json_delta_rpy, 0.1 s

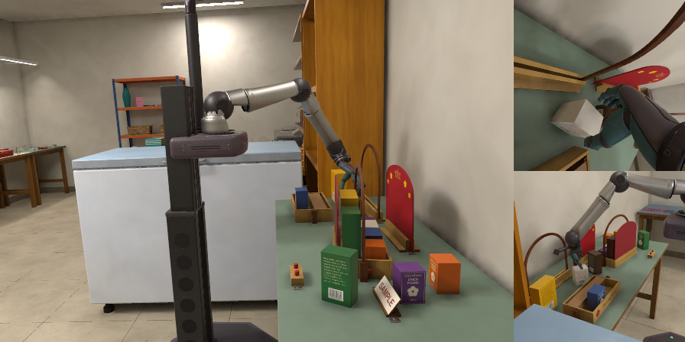R 591 217 125, -21 -28 -94, 80 -60 0, 78, tips 15 0 125, 21 93 126, 4 93 126, -13 94 122, -27 95 107. Base. Camera 330 -1430 523, -9 98 -17, 100 8 -5

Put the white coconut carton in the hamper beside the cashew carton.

{"arm": {"position": {"x": -1.0, "y": -1.4, "z": -10.9}, "grip": 0.75, "thumb": {"thumb_x": 0.1, "thumb_y": 1.4, "thumb_z": 0.0}, "index": {"index_x": 0.0, "index_y": -1.5, "index_z": 0.0}, "ring": {"ring_x": 0.0, "ring_y": -1.0, "ring_z": 0.0}}}
